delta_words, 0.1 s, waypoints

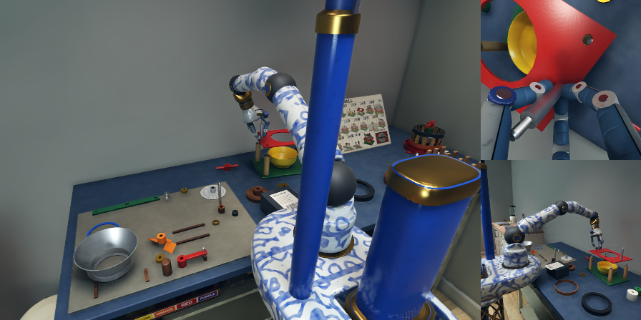R 86 514 1201, 38 92 8, -89 39 -23, 8, tips 0 -19 146, 7 4 145, -6 4 145. Base. Camera 686, 0 47 88, 100 0 0

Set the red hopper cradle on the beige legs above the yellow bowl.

R down 39 ccw 1 tipright 1 open 27t501532479i467474462m530480470 B500499500
